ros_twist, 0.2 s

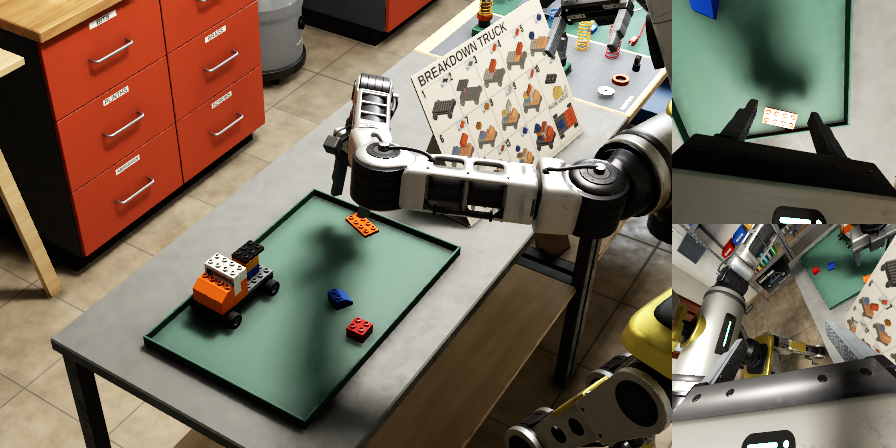R 325 -66 1171, -39 79 -48, 89 20 -40, 110. L 492 304 919, 0 23 -97, 100 -4 -1, 71. Base. Camera -611 1185 1989, 62 -48 -62, -61 -79 -1

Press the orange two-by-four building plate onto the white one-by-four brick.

right_twist: {linear: {x: 0.000, y: 0.000, z: 0.000}, angular: {x: 0.00, y: 0.00, z: 0.00}}
right_gripper: {position: 0.110}
left_twist: {linear: {x: 0.004, y: -0.084, z: -0.106}, angular: {x: -0.08, y: -0.01, z: -0.10}}
left_gripper: {position: 0.071}
cmd_vel: {linear: {x: 0.000, y: 0.000}, angular: {z: 0.00}}
